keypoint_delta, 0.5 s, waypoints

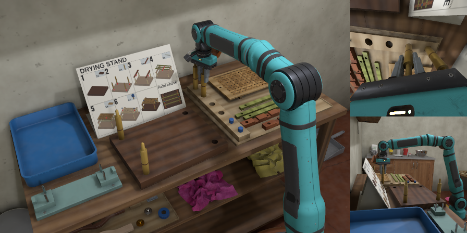R 93 846 1348, 0 100 0, -74 1 68, 23. Base. Camera 975, -2 62 79, 100 4 0

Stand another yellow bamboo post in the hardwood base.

R501440479481500518515500486 B499500500
